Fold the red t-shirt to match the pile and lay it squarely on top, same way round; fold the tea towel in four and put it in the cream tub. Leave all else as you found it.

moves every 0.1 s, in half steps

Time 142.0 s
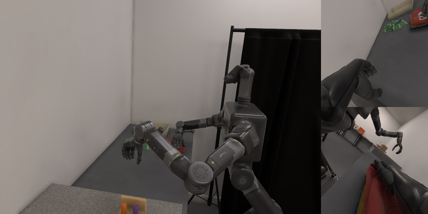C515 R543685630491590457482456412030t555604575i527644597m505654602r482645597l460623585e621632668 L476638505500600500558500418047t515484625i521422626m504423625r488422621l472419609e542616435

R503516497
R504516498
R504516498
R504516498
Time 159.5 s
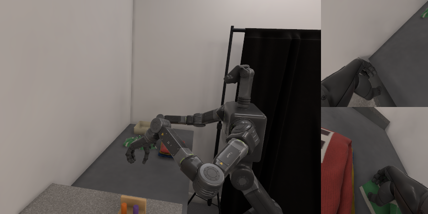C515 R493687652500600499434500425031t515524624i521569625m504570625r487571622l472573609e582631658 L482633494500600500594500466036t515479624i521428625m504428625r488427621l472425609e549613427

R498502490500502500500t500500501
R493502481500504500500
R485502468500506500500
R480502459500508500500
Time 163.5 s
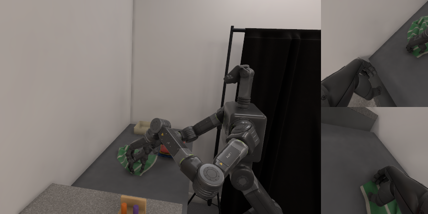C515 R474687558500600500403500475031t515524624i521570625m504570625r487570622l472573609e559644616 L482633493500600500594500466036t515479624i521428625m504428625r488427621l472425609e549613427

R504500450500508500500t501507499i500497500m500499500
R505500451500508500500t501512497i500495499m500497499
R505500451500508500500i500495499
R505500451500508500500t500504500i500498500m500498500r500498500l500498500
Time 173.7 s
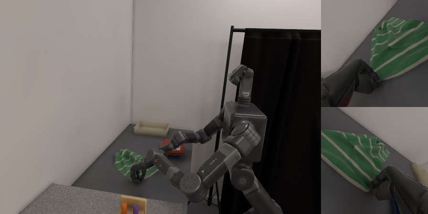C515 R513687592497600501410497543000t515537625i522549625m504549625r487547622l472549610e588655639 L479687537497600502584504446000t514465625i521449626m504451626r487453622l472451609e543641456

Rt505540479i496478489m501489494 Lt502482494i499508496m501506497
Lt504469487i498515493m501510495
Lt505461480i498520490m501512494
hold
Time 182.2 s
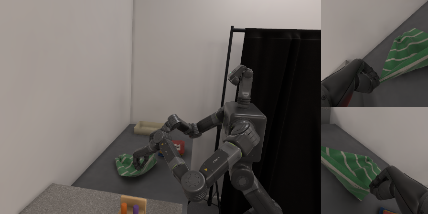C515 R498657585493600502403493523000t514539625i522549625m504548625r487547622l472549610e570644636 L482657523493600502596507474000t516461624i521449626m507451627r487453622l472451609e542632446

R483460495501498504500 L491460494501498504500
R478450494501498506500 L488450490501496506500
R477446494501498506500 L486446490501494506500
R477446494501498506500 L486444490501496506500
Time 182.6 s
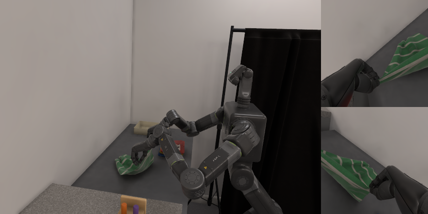C515 R494648584490599502403489521000t514539625i522549625m504548625r487547622l472549610e564640634 L479648521490599503597511476000t516461624i521449626m507451627r487453622l472451609e540629446

R477446494501498506500 L486446492501496506500
R477446494501496506500 L484444493501496506500
R475446499501496506500e473466495 L485446495501496506500e484474503
R475446499501498506500t506537480e475466497 L483446495501496506500
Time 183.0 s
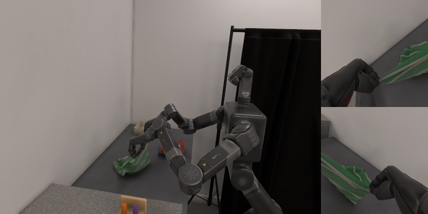C515 R488637583486599503403486519000t514539625i522549625m504548625r487547622l472549610e558634631 L475637519486599503597515479000t516461624i521449626m507451627r487453622l472451609e537624447

R477446498501498506500 L483446497501496506500
R477446498501498506500 L483446497501496506500
R476446502501498506500 L484446499501496506500
R476446502501496506500 L482444501501496506500
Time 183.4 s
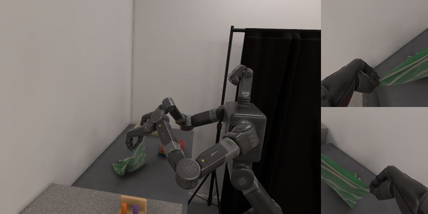C515 R482626582482598503403482518000t514539625i522549625m504548625r487547622l472549610e553628630 L471627519482598504596519482000t516461624i521449626m507450627r487453622l472451609e534619449

R476446504501496506500 L482446503501496506500
R477446506500498508500 L482446503501496506500
R477444506500500508500 L483444505501498508500
R479446506501500508500 L481444506501500508500
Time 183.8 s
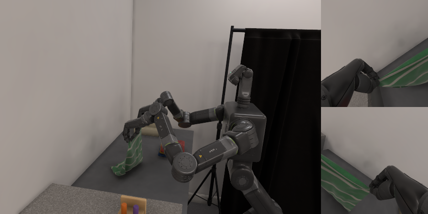C515 R477617583478597503404478516000t514538625i522549625m504548625r487547622l472549610e550621628 L467617519478598504596522484000t516461624i521449626m507450627r487453622l472451609e530615452

R478444504501500508500 L480444504501500508500
R479444506501500508500 L478444504501500508500
R479444506501500508500 L478444504501500508500
R477446506501500508500 L477444506501500508500
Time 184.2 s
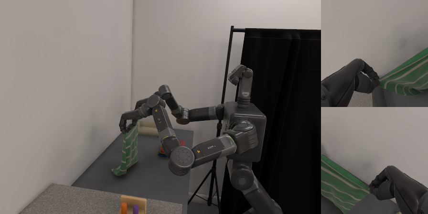C515 R471604584473596504405472515000t514538625i522549625m504548625r487547622l472549610e546614626 L461604520472596505595528484000t516461624i521448626m507450627r487453622l472451609e527609455

R476446504501500508500 L477444506501500508500
R477444506501500508500 L475444507501500508500
R477446506501500508500 L475446507501500508500e489466516
R475446507501500508500e491458498 L475446507501500508500
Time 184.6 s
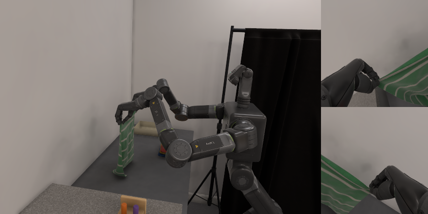C515 R466593585468595505407467515000t514538625i522549625m504548625r487547622l472549610e544607624 L455593521468594506593533484000t516461624i521448626m507450627r487453622l472451609e525603459

R475448507501500508500e492452501 L472448505501500508500
R475450507501500508500e494450503 L473450507501500508500
R471452508501500508500e495456497 L471452508501500508500
R469454508500500508500e494464489 L469452506501500508500
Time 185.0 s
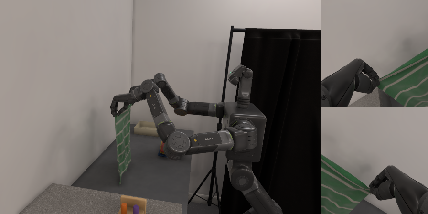C515 R459583586463593506408463515000t514538625i522549625m504548625r487547622l472549610e542597624 L449583522463593507591537485000t516461624i521448626m507450627r487453622l472451609e523597463

R467456508500500508500e490466481 L465456507501500508500
R465458509501500506500e492466479 L465458507
R467462508501500506500e492466479 L467464508501498504500
R472468505 L471468508501498506500
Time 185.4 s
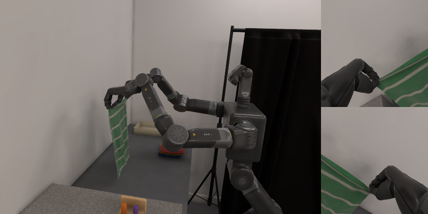C515 R452576587460592506410460515000t514538625i522549625m504548625r487547622l472549610e541590620 L441576523461592507590540485000t516461624i521448626m507450627r487453622l472451609e521590469

R479478506501500504500 L479476506
R485482505 L487482505
R493490503 L494490501
hold
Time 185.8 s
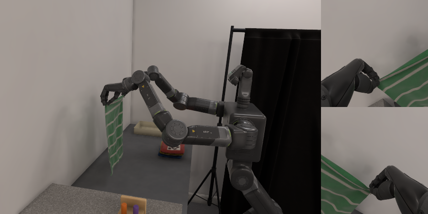C515 R447572588459591507410458514000t514538625i522549625m504548625r487547622l472549610e541586618 L437572524459591507590542486000t516461624i521448626m507450627r487453622l472451609e521587472

hold
hold
hold
hold
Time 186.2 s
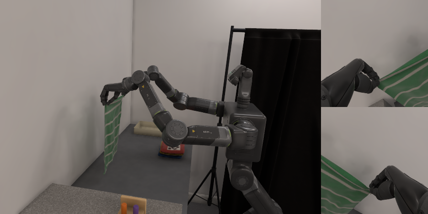C515 R447572588458591507410458514000t514538625i522549625m504548625r487547622l472549610e541586617 L436572524458591507589542486000t516461624i521448626m507450627r487453622l472451609e521588472

hold
hold
R504498501
hold
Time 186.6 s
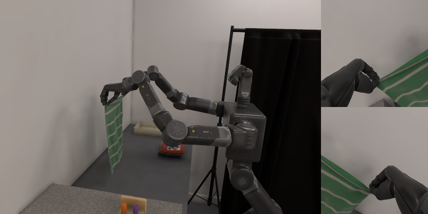C515 R447572588458591507410458514000t514538625i522549625m504548625r487547622l472549610e541587618 L436572524458591507589542486000t516461624i521448626m507450627r487453622l472451609e521588472

hold
hold
hold
L502496502
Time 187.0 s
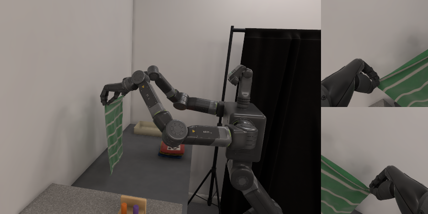C515 R447572588458591507410458515000t514538625i522549625m504548625r487547622l472549610e541587618 L436572524458591507589542486000t516461624i521448626m507450627r487453622l472451609e521588472

hold
hold
hold
hold
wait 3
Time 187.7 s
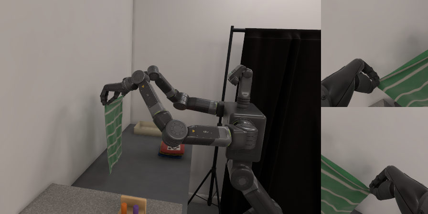C515 R447572588458591507410458515000t514538625i522549625m504548625r487547622l472549610e541587618 L436572524458591507590542486000t516461624i521448626m507450627r487453622l472451609e521587472

hold
hold
hold
hold
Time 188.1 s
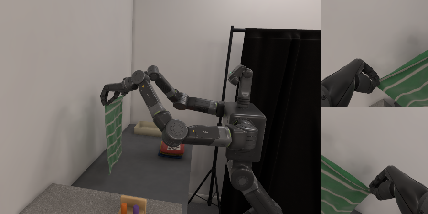C515 R447572588458591507410458515000t514538625i522549625m504548625r487547622l472549610e541587618 L436572524458591507589542486000t516461624i521448626m507450627r487453622l472451609e521587472

hold
hold
hold
hold
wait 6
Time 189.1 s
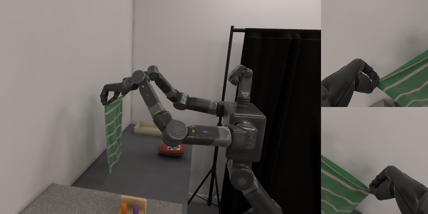C515 R447572588458591507410458515000t514538625i522549625m504548625r487547622l472549610e541587618 L436572524458591507590542486000t516461624i521448626m507450627r487453622l472451609e521587472

hold
hold
hold
hold
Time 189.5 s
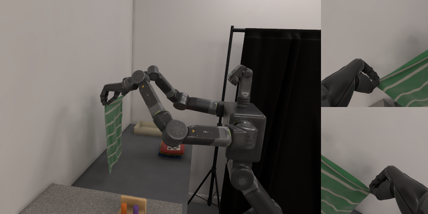C515 R447572588458591507410458515000t514538625i522549625m504548625r487547622l472549610e541587618 L436572524458591507590542486000t516461624i521448626m507450627r487453622l472451609e521587472

hold
hold
hold
hold
hold
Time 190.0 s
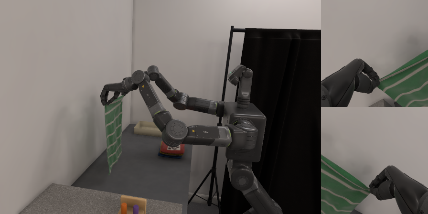C515 R447572588458591507410458515000t514538625i522549625m504548625r487547622l472549610e541587618 L436572524458591507589542486000t516461624i521448626m507450627r487453622l472451609e521587472

hold
hold
hold
hold
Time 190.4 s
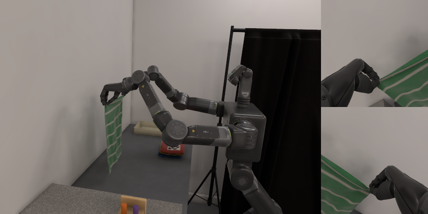C515 R447572588458591507410458515000t514538625i522549625m504548625r487547622l472549610e541587618 L436572524458591507590542486000t516461624i521448626m507450627r487453622l472451609e521587472

hold
R506506501500500498500 L506506501498500498500
R510516500 L510518500
R514528499499500496500 L516528497499500494500
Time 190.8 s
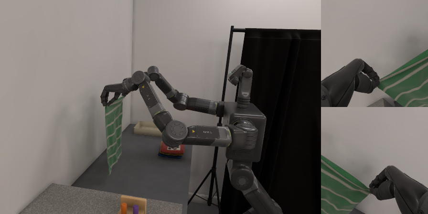C515 R448573588459591506410459515000t514538625i522549625m504548625r487547622l472549610e541588618 L437573524459591506590541485000t516461624i521448626m507450627r487453622l472451609e521588471

R520536498499500492500 L520534496499500492500
R526536495499500492500 L524534496499500492500
R529530494499500492500 L528532497499502492500
R532526496499500492500 L534526496499500492500
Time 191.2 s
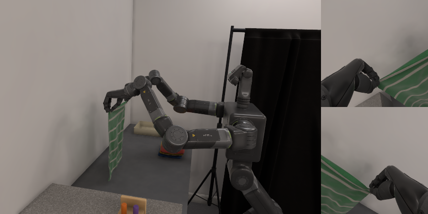C515 R452581587464593506408463515000t514538625i522549625m504548625r487547622l472549610e541593620 L441581523464593506592536485000t516461624i521448626m507450627r487453622l472451609e521593468

R536524495499500492500 L538524495499500494500
R540524495499500492500 L542522494499500494500
R544522494499500492500 L541522492499500492500
R544522494499500492500 L541522492499500492500
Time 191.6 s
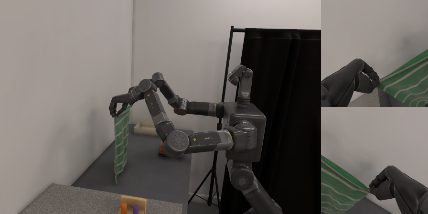C515 R460586586469595505406468515000t514539625i522549625m504548625r487547622l472549610e542598623 L449586522468595505593532485000t516461624i521448626m507450627r487453622l472451609e522597464

R542522494499500492500 L542522494499500492500
R539524493499500492500e507516513 L542522494499500492500
R537524493499500494500 L540524495499500492500e507510480
R538526495499500494500 L538526495499500492500
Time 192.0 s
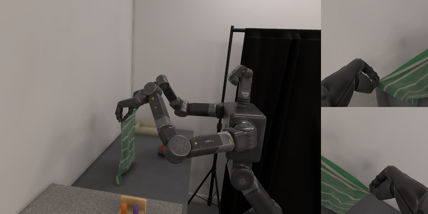C515 R468592584473596504405473516000t514539625i522549625m504548625r487547622l472549610e544602626 L458592520473596505595527484000t516460624i521448626m507450627r487453622l472451609e524601460

R538524495499500492500 L535524493499500492500
R538524495499500492500 L536524495499500492500
R536526495499500492500 L538526495499500494500
R536526495499500492500 L538526495499500494500
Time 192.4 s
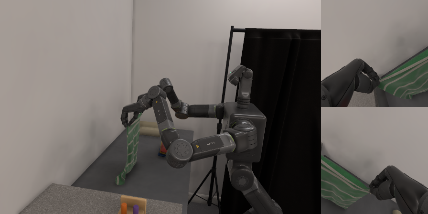C515 R476598583478598503404478516000t514539625i522549625m504548625r487547622l472549610e545606628 L465598519478597504596522484000t516460624i521448626m507450627r487453622l472451609e526604457

R538526495499500492500 L537526493499500492500
R537526493499500494500 L535526493499500492500
R537528493499500494500 L536528495499502492500
R536526495499500494500e511508516 L536526495499500494500
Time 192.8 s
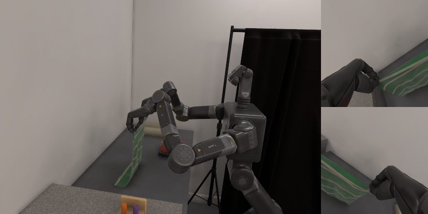C515 R482603582482598503403482516000t514539625i522549625m504548625r487547622l472549610e546611629 L472603518482598503597518484000t516460624i521448626m507450627r487453622l472451609e528608454

R536526495499500492500e513498526 L538526495499500494500
R536526495499500492500e511490528 L538526495499500492500
R537528493499500492500e511492526 L538528495499500492500
R538524495499500492500e511490524 L535524493499500494500
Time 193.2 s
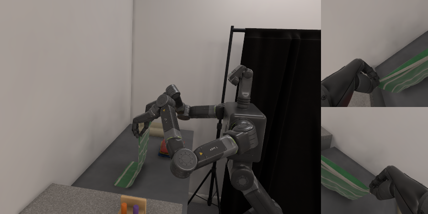C515 R491610581488599502402487516000t514539625i522549625m504548625r487547622l472549610e549610634 L480610517488599503598513484000t516460624i521448626m507450627r487453622l472451609e530611451

R538524495499500492500e513490524 L535524493499500494500
R537526493499500494500e513490524 L538526495497500493500e510500480
R535526493499500494500e513488524 L538526495499500492500e511490473
R536526495499500494500e512488522 L536526495499500494500e512496475
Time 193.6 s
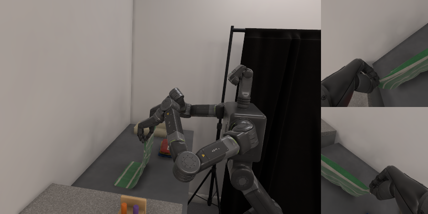C515 R498616579492600501402492516000t514539624i522549625m504548625r487547622l472549610e551608639 L487616516492600502598508484000t516460624i521448626m507450627r487453622l472451609e533612446

R538524495499500494500e512486522 L535526493499500494500
R537524493499500492500e512486520 L538526495499500492500e510500480
R537526493499500492500e510484519 L537526493499500492500e514492475
R538526495499500494500e512484518 L537524493499500494500e512496477
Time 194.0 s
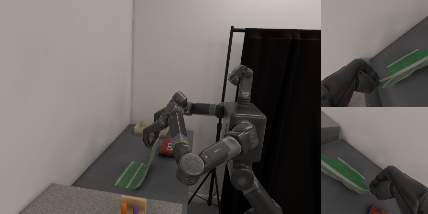C515 R506622578497600501401497517000t514539624i522549625m504548625r487547622l472549610e554605644 L495622514497600501599503484000t516460624i521448626m507450627r487453622l472451609e535611442

R538524495499498494500e512484518 L538524495499500494500
R537526493499498494500e509482517 L538526495499500494500
R537526493499500492500e507480513 L538526495499500494500
R538526495499500492500e509480515 L537526493499500492500
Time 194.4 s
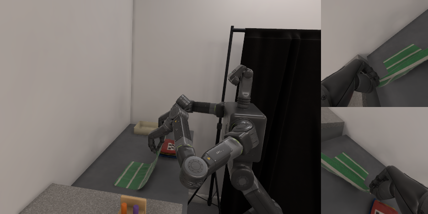C515 R514628577501600500401501516000t514539624i522549625m504548625r487547622l472549610e555601647 L503628513501600500599499484000t516460624i521448626m507450627r487453622l472451609e538613439

R538524495499500494500e508482511 L537524493499500492500e513496483
R538524495499500494500e505492507 L537524493499500494500e514488477
R535524493499500494500e503494506 L538524495499500494500e511492482
R533522494499500494500e503488506 L534522496499500494500
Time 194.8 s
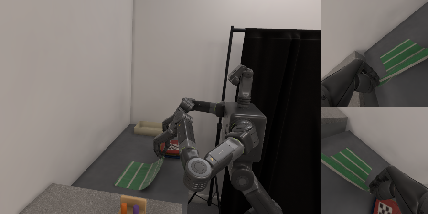C515 R521633576506600499401506516000t514539624i522549625m504548625r487547622l472549610e557599649 L510633512506600499599494484000t516460624i521448626m507450627r487453622l472451609e541612435

R530518496499500494500e503490506 L528518497499502494500
R522514498 L522514496
R516510497 L516510499500500498500
R510504498500500498500 L510504500
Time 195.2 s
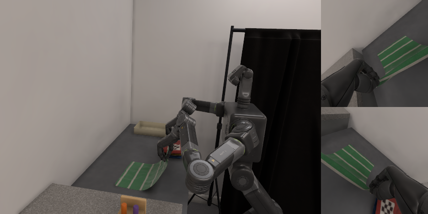C515 R525636575508600499402508516000t514539624i522549625m504548625r487547622l472549610e557598649 L514636511508600499598492483000t516460624i521448626m507450627r487453622l472451609e543613433

hold
hold
hold
hold
hold
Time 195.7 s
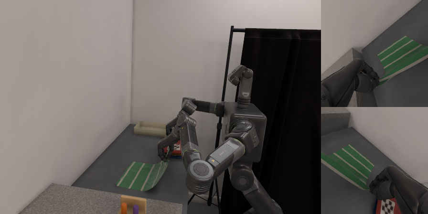C515 R526637575509600499402509516000t514539624i522549625m504548625r487547622l472549610e557598649 L515637511509600499598491484000t516460624i521448626m507450627r487453622l472451609e543614433

hold
hold
hold
hold
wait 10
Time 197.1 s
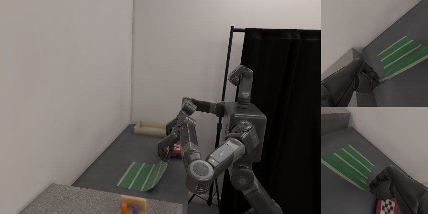C515 R526637575509600499402509516000t514539624i522549625m504548625r487547622l472549610e557598649 L515637511509600499598491483000t516460624i521448626m507450627r487453622l472451609e543614433

hold
hold
hold
hold
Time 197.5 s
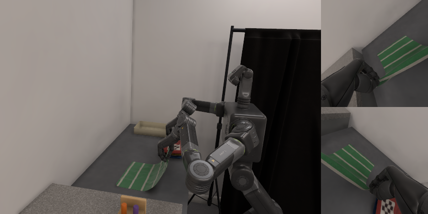C515 R526637575509600499402509516000t514539624i522549625m504548625r487547622l472549610e557598649 L515637511509600499598491484000t516460624i521448626m507450627r487453622l472451609e543614433

hold
hold
hold
hold
hold
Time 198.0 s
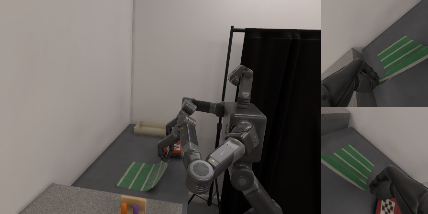C515 R526637575509600499402509516000t514539624i522549625m504548625r487547622l472549610e557598649 L515637511509600499598491484000t516460624i521448626m507450627r487453622l472451609e543614433

hold
hold
hold
hold
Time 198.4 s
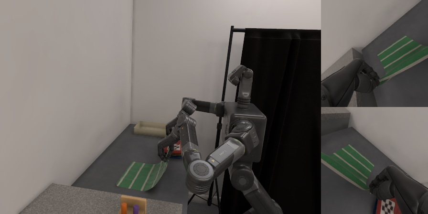C515 R526637575509600499402509516000t514539624i522549625m504548625r487547622l472549610e557598649 L515637511509600499598491484000t516460624i521448626m507450627r487453622l472451609e543614433

hold
hold
hold
hold
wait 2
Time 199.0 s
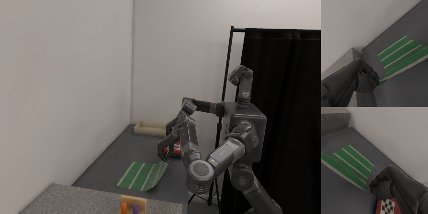C515 R526637575509600499402509516000t514539624i522549625m504548625r487547622l472549610e557598649 L515637511509600499598491484000t516460624i521448626m507450627r487453622l472451609e543614433

hold
hold
hold
hold
